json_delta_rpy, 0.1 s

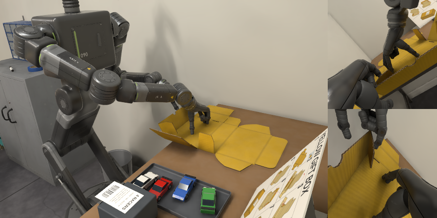R 470 205 815, 16 2 -99, 7 100 3, 96, tips 15 -10 124, 24 106 124, 7 103 126, -10 40 67, -21 39 60. L 347 275 851, 50 0 -87, -87 -1 -50, 34, tips 15 -14 124, 15 -82 125, 6 -43 74, -10 -40 66, -22 -39 60. Base. Camera 970 -730 1390, -54 73 -41, 82 57 -5

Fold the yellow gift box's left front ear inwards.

{"right": {"grip": 0.89, "middle": {"middle_x": -0.2, "middle_y": 1.3, "middle_z": -0.6}}, "left": {"position": {"x": -4.2, "y": -2.4, "z": -3.1}}}
